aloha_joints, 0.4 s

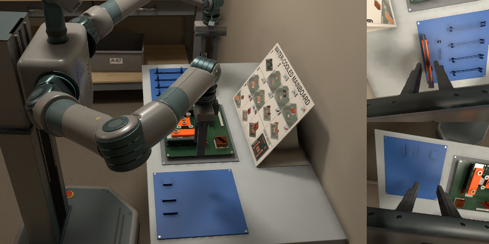R joints 120 51 -104 115 -70 91 -124, 518 -270 1029, 0 0 -100, -10 99 0, 49. L joints 107 57 -96 105 101 -95 -36, 573 353 978, 0 0 -100, -99 -11 0, 34. Torso joints 618. Base. Camera 444 -1229 1863, 2 79 -61, 100 0 4
[1.860, 0.994, -1.684, 1.833, 1.755, -1.654, -0.625, 0.26, 2.096, 0.889, -1.821, 2.014, -1.214, 1.583, -2.160, 0.38, 0.618, 0.000, 0.000, 0.000]

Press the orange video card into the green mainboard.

[1.812, 1.003, -1.694, 1.852, 1.716, -1.611, -0.619, 0.26, 2.096, 0.889, -1.821, 2.014, -1.215, 1.583, -2.160, 0.38, 0.618, 0.000, 0.000, 0.000]
